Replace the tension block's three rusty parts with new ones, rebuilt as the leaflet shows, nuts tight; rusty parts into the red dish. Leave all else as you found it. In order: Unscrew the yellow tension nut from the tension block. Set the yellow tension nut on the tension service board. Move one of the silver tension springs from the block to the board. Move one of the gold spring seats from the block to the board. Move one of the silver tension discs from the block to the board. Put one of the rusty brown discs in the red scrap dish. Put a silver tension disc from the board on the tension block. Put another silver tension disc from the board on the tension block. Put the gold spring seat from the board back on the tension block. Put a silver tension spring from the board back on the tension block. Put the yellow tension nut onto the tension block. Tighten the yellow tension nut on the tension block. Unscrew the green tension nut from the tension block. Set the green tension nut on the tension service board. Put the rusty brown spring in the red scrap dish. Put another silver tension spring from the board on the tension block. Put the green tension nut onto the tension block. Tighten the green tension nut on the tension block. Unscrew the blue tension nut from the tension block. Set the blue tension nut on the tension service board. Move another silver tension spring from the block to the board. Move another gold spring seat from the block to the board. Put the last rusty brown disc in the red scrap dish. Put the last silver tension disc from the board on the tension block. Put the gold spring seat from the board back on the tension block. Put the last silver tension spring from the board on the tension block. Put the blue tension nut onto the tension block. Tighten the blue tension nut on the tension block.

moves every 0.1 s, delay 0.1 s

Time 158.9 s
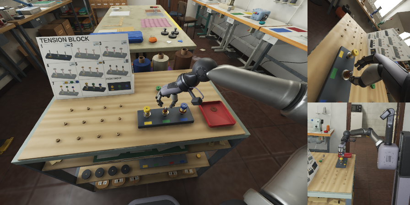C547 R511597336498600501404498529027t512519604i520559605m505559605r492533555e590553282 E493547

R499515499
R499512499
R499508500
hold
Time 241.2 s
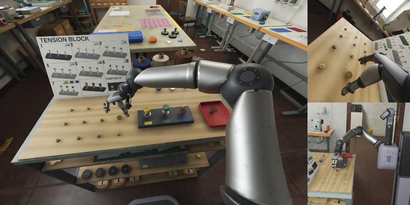C547 R458607334497599489403500525081t513490603i519588605m505588605r492534555e547543303 E493547

R502487499501500500500t499503501i500496501m500496500
R511477500t499511501i500488501m500488500
R522471500502501499500i500488500m500488500
R538469501502501499500t500513500m500488500
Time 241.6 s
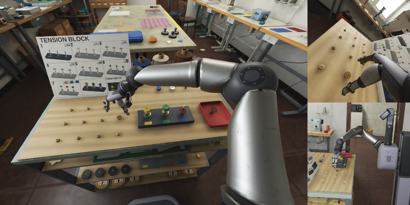C547 R461602335497599490403500525073t512496605i520580607m505582605r492534555e550541301 E493547

R550471501502501499500t500510500i500493499m500488500
R558476502502501500500t500511500i500494500m500489500e551500480
R561482502502500500500t500506500i500494500m500495500e552506479
R563487502502500500500t500504500i500495500m500496500e551510478
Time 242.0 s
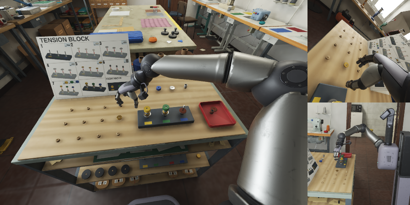C547 R477592336497600493404499527048t512509605i520571605m505568605r492534555e566540295 E493547

R564491502502501499500t501500500i500499500m500499500e548513476
R564494501502501499500t500505499i500498500m500496499r500500499
R564496501t500502500i500498500m500499500r499500500
R563499502502500499500t500503500m500498500r499500500
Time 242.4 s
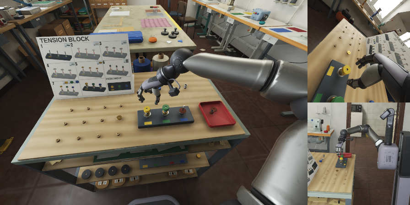C547 R499590337497600496404498527042t513512604i520568605m505565605r492534555e582545286 E493547

R561502502502501499500t500506500i500495500m500497500r500500499
R555504502502501499500t500500501i500499500m500501500r501500500
R548506501502501499500t500499500
R539507501r500500501
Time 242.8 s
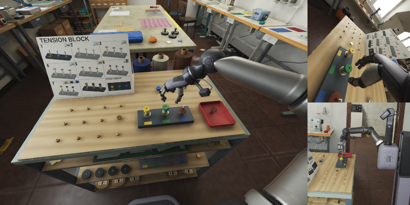C547 R522591338497600499404498528038t513515605i520565605m505565605r492534555e593552278 E493547

R530508501502501499500m500501500
R520508501
R511507500
hold
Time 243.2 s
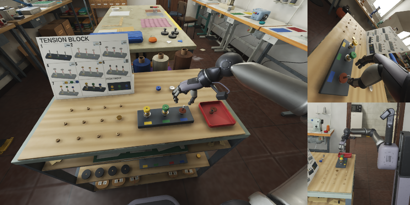C547 R530593339498600500404498529040t513513604i520565605m505566605r492534555e597556274 E493547

hold
hold
hold
R499508500
R499516500
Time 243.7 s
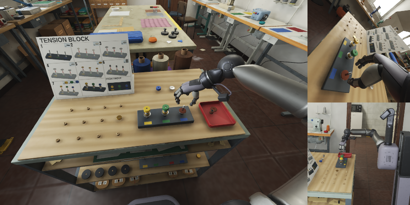C547 R531595339498600500404498529040t513513604i520565605m505566605r492534556e597556274 E493547

R499523499
R499525499
R499523499
R499519499
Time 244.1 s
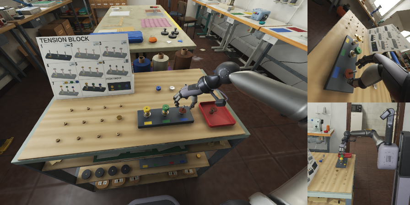C547 R531602338498600500404498529040t513513604i520565605m505566605r492534556e598559274 E493547

R499513500
R500507500
hold
hold
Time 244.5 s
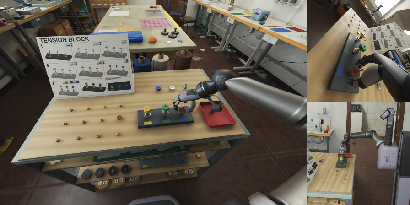C547 R531606339498600500404498529040t513513604i520565605m505566605r492534556e598560274 E493547

R499500499
Rt500505500i500495500m500495500
hold
Rt500505500i500495500m500495500
Rt500505500i500495500m500495500
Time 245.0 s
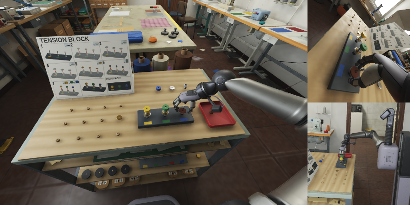C547 R531606338498600500404498529031t513517605i520561605m505561605r492534556e598560274 E493547

Rt500504500i500496500m500495500
Rt500502500i500499500m500499500
Rt500506498i500498499m500499499r500500499
Rt501511498i500496499m500497499r500500497
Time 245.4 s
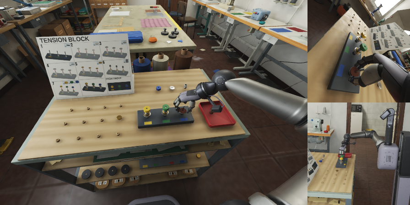C547 R531606338498600500404498529028t513519605i520559605m505559605r492534555e598560274 E493547

R499499500t501511497m500496498
R499497500i499494499m500494499
R499495500t501510498i499493499r500500498
R499492500r500500498
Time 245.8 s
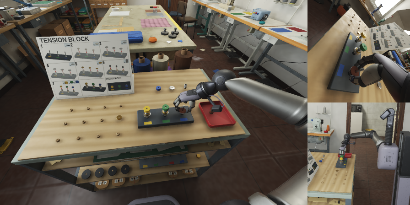C547 R531606338498600500404498529026t513521604i520559605m506559605r492534552e598560274 E493547

R499490500r500500498
R499488499
R499485499r500500498
R499484499e500500500
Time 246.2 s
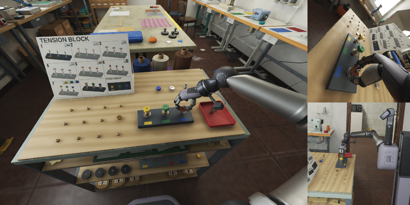C547 R531602338498600500404498529026t513520604i520558605m506558605r492534550e598559274 E493547

R499482500
R499482500r500501498
R505483499
R514487498
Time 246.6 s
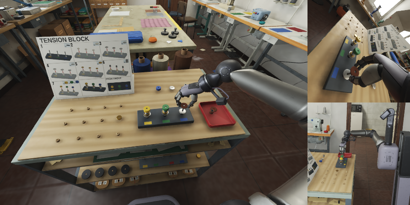C547 R532596338498600500404498529026t513520604i520558605m506558605r492535548e598558274 E493547

R530493497
R546499496r500501499
R557505495
R562509495
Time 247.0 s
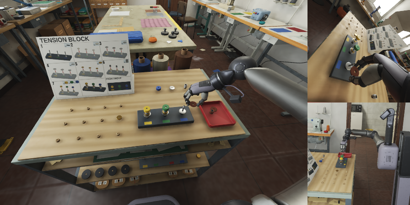C547 R548596337498600501404498529026t513520604i520558605m506558605r492536547e602564268 E493547

R560513495
R555516495
R545517496
R535518496
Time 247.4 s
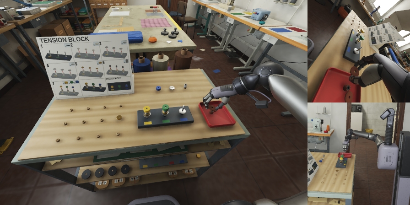C547 R564600336497600501404497529026t513520604i520558605m506558605r492536547e605572262 E493547

R523517497
R512514499
R504509499
R500505500500500499500
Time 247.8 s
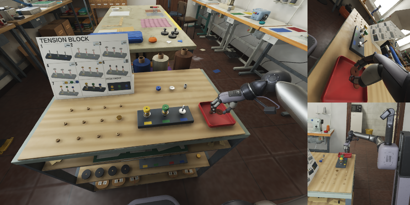C547 R570605336498600500404498529026t513520604i520558605m506558605r492536547e606575260 E493547

hold
R499500500
hold
Rt502511498m500495498r500501500
R499500500
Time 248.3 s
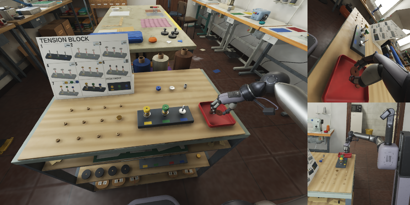C547 R571606336498600500404498529026t513520604i520558605m506558605r492536547e606575260 E493547

R499504500
R499510499
R499516499
R499520499
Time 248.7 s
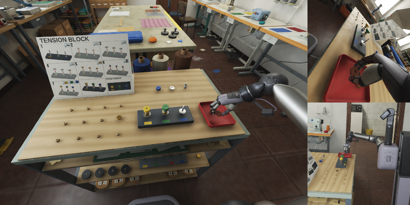C547 R570609336498600500404498529026t513520605i520558605m506558605r492537547e606576260 E493547

R499518500
R499513500t501509498i499495499m500497499
R499507500t500503500i500498500m500499500
Rt500499500i500501500m500501500
